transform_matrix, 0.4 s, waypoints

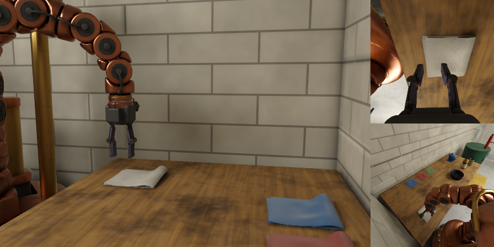R 213 334 74, 0 0 -100, 71 70 0, 41. Camera 1121 -24 297, -84 52 -15, 53 85 0
matrix: -0.703 0.711 0.002 0.213 0.711 0.703 -0.002 0.334 -0.002 0.000 -1.000 0.074; gripper: 0.041

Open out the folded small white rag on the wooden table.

matrix: -0.694 0.720 0.011 0.216 0.720 0.694 0.013 0.321 0.002 0.017 -1.000 0.018; gripper: 0.038
